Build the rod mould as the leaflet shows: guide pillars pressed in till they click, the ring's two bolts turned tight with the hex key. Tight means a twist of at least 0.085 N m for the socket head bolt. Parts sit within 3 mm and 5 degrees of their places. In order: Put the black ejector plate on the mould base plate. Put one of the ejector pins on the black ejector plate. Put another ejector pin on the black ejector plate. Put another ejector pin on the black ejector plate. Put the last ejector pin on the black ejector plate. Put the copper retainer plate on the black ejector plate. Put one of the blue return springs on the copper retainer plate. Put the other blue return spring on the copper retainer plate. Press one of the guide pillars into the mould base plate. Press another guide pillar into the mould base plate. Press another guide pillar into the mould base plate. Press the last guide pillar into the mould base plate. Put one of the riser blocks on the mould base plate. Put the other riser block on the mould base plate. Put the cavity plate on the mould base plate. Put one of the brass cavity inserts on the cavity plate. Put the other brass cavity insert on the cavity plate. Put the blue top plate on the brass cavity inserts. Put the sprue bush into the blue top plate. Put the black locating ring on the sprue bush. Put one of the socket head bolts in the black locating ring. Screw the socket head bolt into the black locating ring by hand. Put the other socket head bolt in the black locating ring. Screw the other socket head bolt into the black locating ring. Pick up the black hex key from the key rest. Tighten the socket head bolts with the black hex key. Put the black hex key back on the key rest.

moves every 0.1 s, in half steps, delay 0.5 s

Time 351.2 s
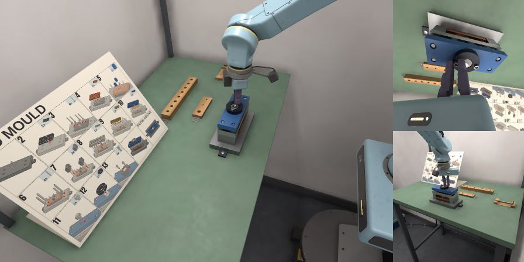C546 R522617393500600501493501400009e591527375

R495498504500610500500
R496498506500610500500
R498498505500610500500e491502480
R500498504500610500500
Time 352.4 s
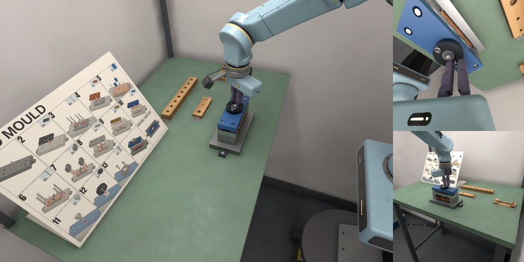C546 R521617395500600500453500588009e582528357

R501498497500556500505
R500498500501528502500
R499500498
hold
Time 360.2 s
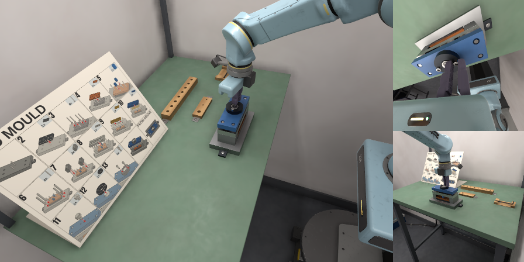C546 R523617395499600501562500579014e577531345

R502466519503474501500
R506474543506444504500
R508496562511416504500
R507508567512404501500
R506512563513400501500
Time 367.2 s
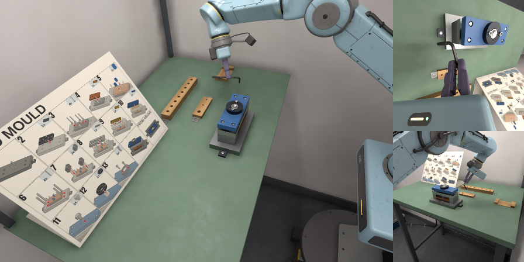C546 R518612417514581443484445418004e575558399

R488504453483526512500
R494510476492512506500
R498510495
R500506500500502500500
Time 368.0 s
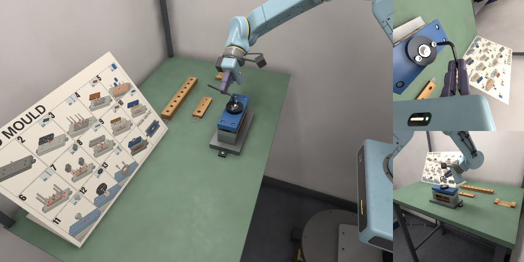C546 R511605391463549421466414462004e594541402

R499506498501492502500
R499512498499484503500
R497512499499488503500
R500508500
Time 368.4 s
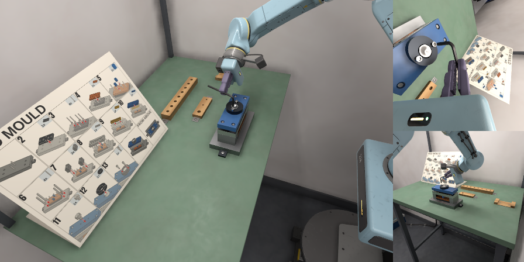C546 R511606391463549421466414462004e594541402

R502506499
R501508502500504500500
R502506505500518500500
R507504510502534499500
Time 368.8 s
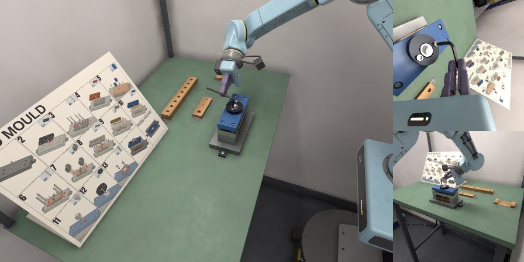C546 R510607390468549419470413460004e592543403

R510502513502544499500
R512502512502544499500
R513502510502544499500
R513502510502544499500
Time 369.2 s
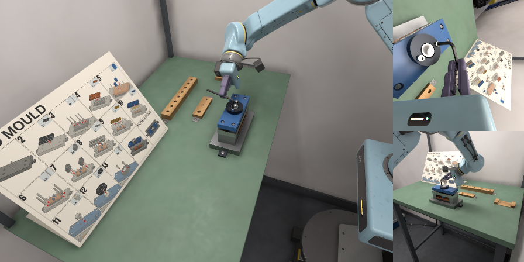C546 R510609390466548419469413462004e592544404

R515502509502544499500
R514502507501544497500
R516502506501544497500
R517502504500544500500
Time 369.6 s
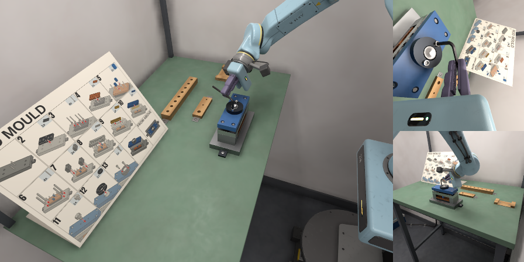C546 R512609392442548434459413473004e599536400

R516502502499544498500e511470451
R515504500501540497500e497472438
R511502500501526497500e494482457
hold
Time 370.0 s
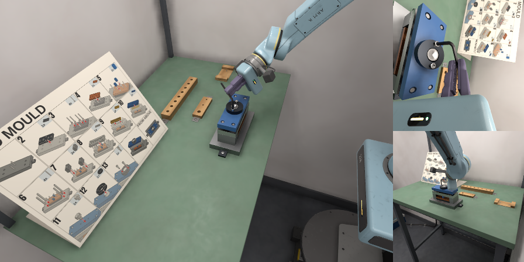C546 R515608394423548457452413488004e606528394

hold
hold
hold
R497502499502488499500
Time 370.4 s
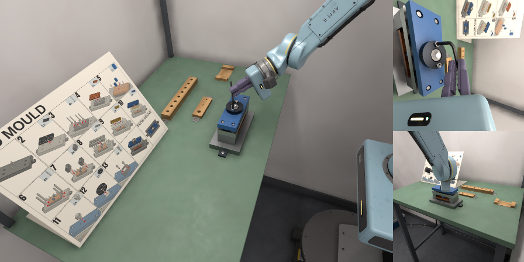C546 R518608394414547483452413503004e608521383

R493502499502478499500
R496504500500482500500
hold
hold
hold
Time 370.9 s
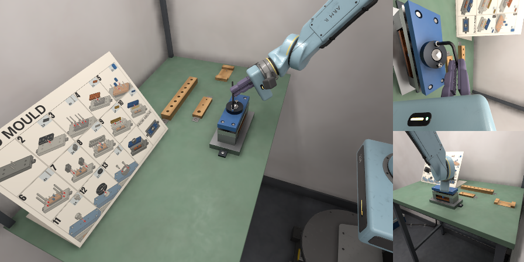C546 R518608394413548484451413505004e608520381

hold
R505502498504518498500e496486467
R514502498504536498500e492476436
R517502495502542499500e487476425
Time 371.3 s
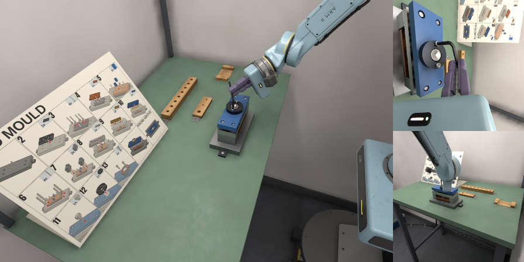C546 R517608394415547475451413500004e608522385

R515504495499544498500e484480424
R513504494501544497500e484484424
R513502494501542497500e486488428
R512502493499538498500
R509500496500522500500
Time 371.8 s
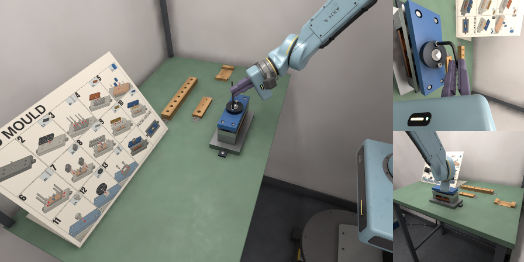C546 R518608394413547487452412505004e607520378

R504500498
hold
hold
hold
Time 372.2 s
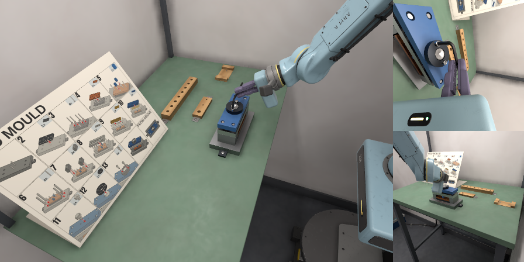C546 R521608394413547517456413521004e604516362

R498500501500488500500
R495500502500480500500
R496500502499484498500
hold
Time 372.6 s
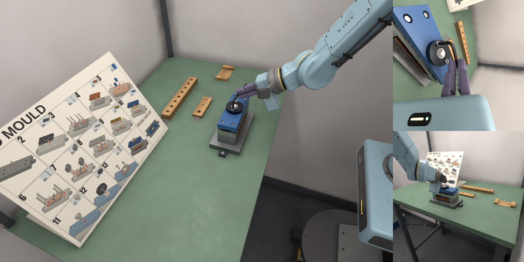C546 R522608393415547525459412525004e603516358

hold
hold
hold
R504500498500518500500
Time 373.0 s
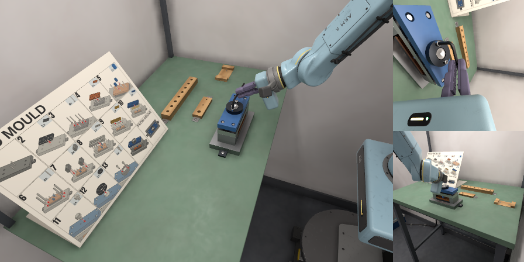C546 R522609394414547517456413521004e603516361

R508500494500534500500
R510500493502534499500e488498444
R507504495499522498500e481502441
R503504497499514498500e478506440
R503502497500510500500e478508440
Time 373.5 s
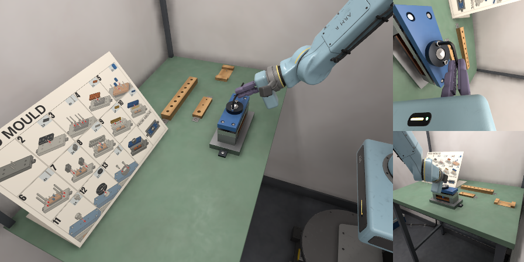C546 R522608394414548517456413522004e604516362

R503504497499510498500e478510440
R501502497499510498500e478512440
R501500497500510500500e481514441
R501502497500510500500e481516443
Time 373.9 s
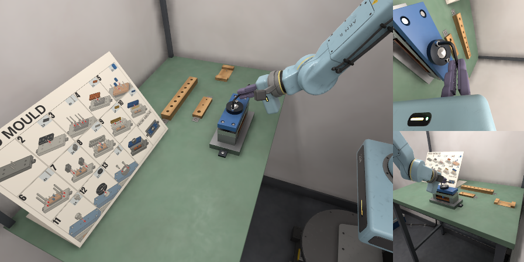C546 R523608393420548536462413530004e601516351

R503502497499510498500e482518444
R503500497499510498500e483520442
R502502495500516500500e475534417
R503502492500524500500e469552389
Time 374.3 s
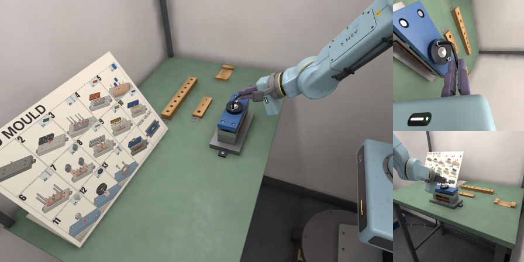C546 R524608392423548542464413533004e596518338

R505500491500528500500e473562383
R503500492500524500500e481554408
R502498495
hold
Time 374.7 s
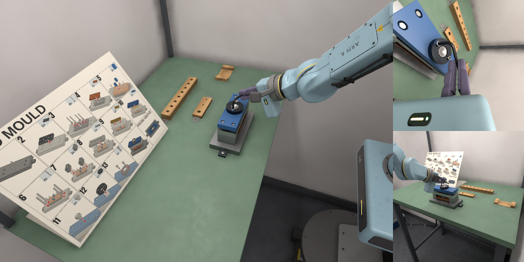C546 R524608392427548548467413536004e593521325

hold
hold
hold
R498498501500488500500e496496511
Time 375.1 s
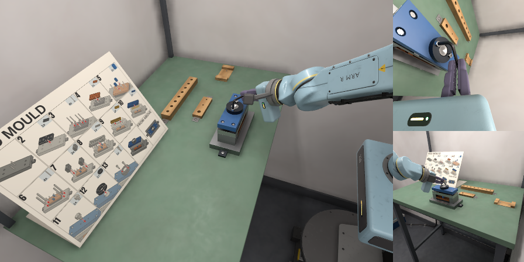C546 R525608390437548561474413541004e587533303

R495498502500480500500
R496500502499484503500
hold
hold
R499500498
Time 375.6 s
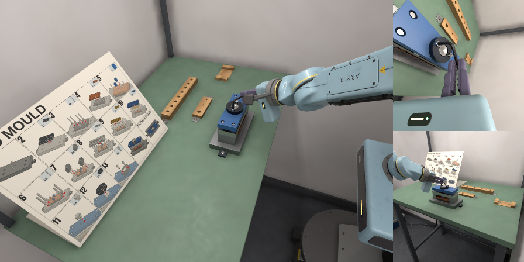C546 R525608390436548561474413541004e587533302

hold
hold
R495488502499490498500e505494511
R490480507499478498500e507482530
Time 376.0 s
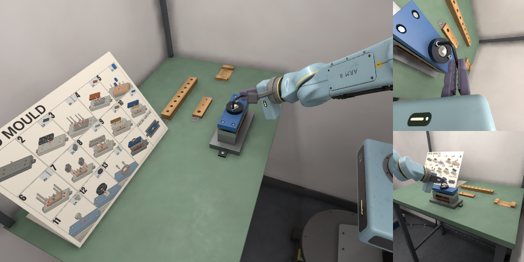C546 R525608391430547554471413539004e586532306

R485482511500460500500
R481490513500444500500
R482492510498436501500
R485492506500436500500
R487494506500434500500
